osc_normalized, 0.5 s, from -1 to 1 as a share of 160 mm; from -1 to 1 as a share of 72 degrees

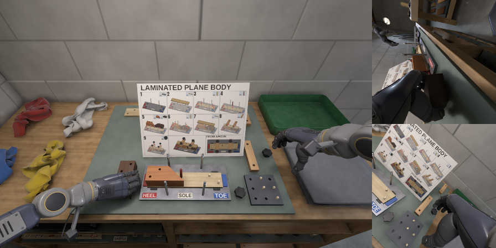R 407 -298 196, -4 3 -100, 98 21 -3, 75, tips 15 2 124, 21 92 125, 4 93 125, -12 92 122, -28 94 108. L 405 220 34, 69 1 -73, 0 100 2, 59, tips 15 -9 124, 20 -83 125, 4 -83 125, -13 -83 122, -27 -89 109. Base. Head 0 46. Camera 112 0 643, 69 0 -72, 0 -100 0

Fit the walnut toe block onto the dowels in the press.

[0.001, 0.139, -0.011, 0.007, 0.010, 0.048, -0.55, 0.000, 0.000, 0.000, 0.000, 0.000, 0.000, 0.000, -0.008, -0.002, 0.000, 0.000, 0.000, 0.000, 0.000, 0.000, -0.005, 0.000, 0.009, -0.006, 0.001, -0.001, -0.39, -0.001, -0.005, 0.002, -0.001, -0.004, 0.000, 0.000, -0.001, 0.000, 0.000, -0.008, 0.000, 0.000, 0.010, 0.006, 0.000, 0.000, 0.000, 0.000, 0.000]
